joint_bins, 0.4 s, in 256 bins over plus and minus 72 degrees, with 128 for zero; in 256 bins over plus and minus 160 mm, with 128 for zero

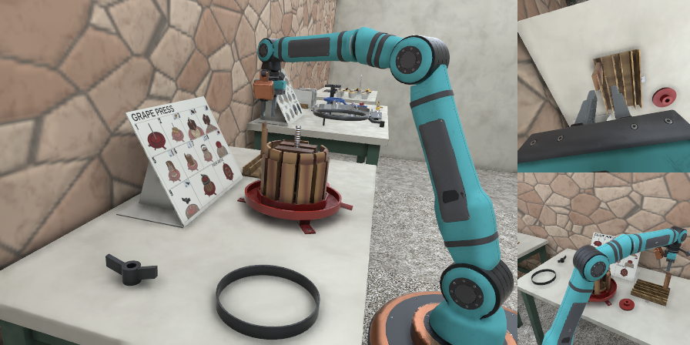R joints 36 20 74 0 86 -121, 714 -468 198, 0 1 -100, -100 9 0, 27. Base. Camera 465 961 418, 18 -94 -30, -98 -20 5

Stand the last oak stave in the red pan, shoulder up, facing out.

128 129 126 128 129 128 62 128 128 128
